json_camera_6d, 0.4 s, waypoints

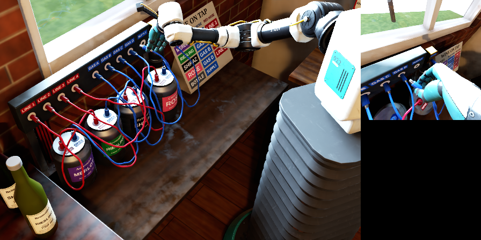R -116 -269 1453, -41 70 58, 9 -60 80, 9, tips 16 35 125, 20 60 127, 3 58 126, -13 53 123, -27 52 109. Base. Camera 1187, 1 -69 -72
{"arm": {"position": [-0.116, -0.269, 1.453], "rotation": [-0.906, -0.381, -0.184, 0.090, -0.599, 0.796], "gripper": 0.009, "thumb": [0.016, 0.035, 0.125], "index": [0.020, 0.060, 0.127], "middle": [0.003, 0.058, 0.126], "ring": [-0.013, 0.053, 0.123], "little": [-0.027, 0.052, 0.109]}, "base": [0.000, 0.000, 0.000]}

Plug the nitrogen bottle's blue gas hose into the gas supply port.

{"arm": {"position": [-0.108, -0.288, 1.483], "rotation": [-0.881, -0.463, 0.096, 0.299, -0.388, 0.872], "gripper": 0.000, "thumb": [0.018, 0.065, 0.112], "index": [0.020, 0.041, 0.119], "middle": [0.005, 0.049, 0.122], "ring": [-0.012, 0.051, 0.122], "little": [-0.027, 0.052, 0.109]}, "base": [0.000, 0.000, 0.000]}
